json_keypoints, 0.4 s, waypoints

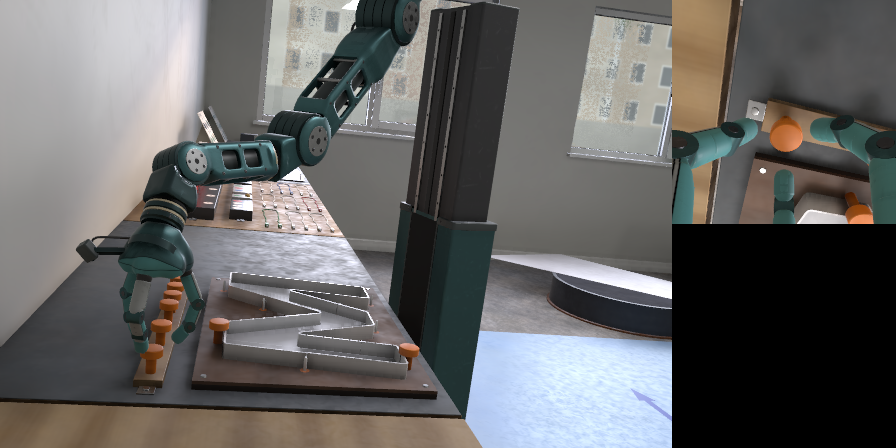R 546 321 71, 0 0 -100, -50 -87 0, 52, tips 0 -34 152, 29 17 152, -30 17 153. Base. Camera 673 1214 422, -39 -90 -19, -92 38 11
{"arm": {"points": [545.1, 321.0, 191.2, 563.6, 352.3, 71.3, 527.6, 289.9, 71.1], "thumb": [0.0, -34.2, 152.4], "index": [29.4, 16.9, 152.2], "middle": [-30.1, 17.4, 152.6]}, "base": [0.0, 0.0, 0.000]}

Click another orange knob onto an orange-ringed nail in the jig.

{"arm": {"points": [545.0, 319.5, 174.2, 561.0, 346.3, 54.3, 530.1, 292.7, 54.1], "thumb": [0.0, -29.2, 152.4], "index": [25.4, 14.9, 152.2], "middle": [-25.1, 14.4, 152.6]}, "base": [-0.2, 0.0, 0.000]}
